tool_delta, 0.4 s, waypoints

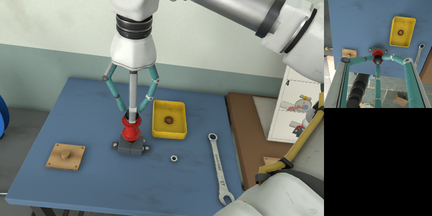R -25 404 375, 0 100 0, 91 0 -42, 30, tips 0 -22 199, 18 10 200, -19 10 199. Camera 554, 8 71 70, 99 -11 0

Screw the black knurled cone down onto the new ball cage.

R500500500500500375499t500500501i500500500m500500501
